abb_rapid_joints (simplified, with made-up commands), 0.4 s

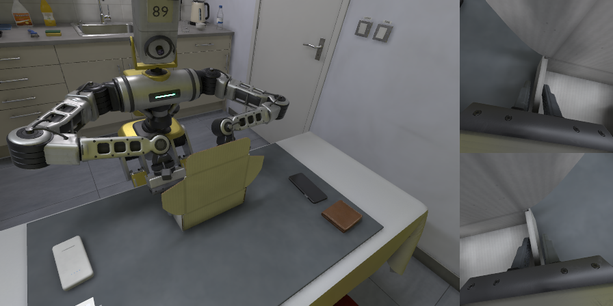R joints 94 39 -103 125 -124 79 -89, 438 -114 805, 50 1 -87, 1 -100 0, 24. L joints 79 39 -87 124 51 -89 85, 437 112 804, 49 1 -87, 1 -100 -1, 24. Torso joints 274. Base. Camera 932 -298 1412, -64 48 -59, 55 83 8
T_ROB_R: MoveAbsJ [93.6,39.5,-102.7,124.9,-124.2,78.6,-89.3], v10, fine, tool0;
T_ROB_R: g_MoveTo 24.4;
T_ROB_L: MoveAbsJ [79.2,39.3,-87.5,124.5,51.1,-89.0,85.4], v10, fine, tool0;
T_ROB_L: g_MoveTo 24.3;
Set_torso [273.8];
Set_base [0.0,0.0,0.0];

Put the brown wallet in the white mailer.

T_ROB_R: MoveAbsJ [102.2,50.7,-97.1,129.6,-109.3,81.7,-100.3], v300, fine, tool0;
T_ROB_R: g_MoveTo 93.8;
T_ROB_L: MoveAbsJ [87.0,47.7,-80.6,129.6,63.6,-95.1,86.4], v300, fine, tool0;
T_ROB_L: g_MoveTo 64.3;
Set_torso [275.4];
Set_base [-0.2,-0.1,0.0];
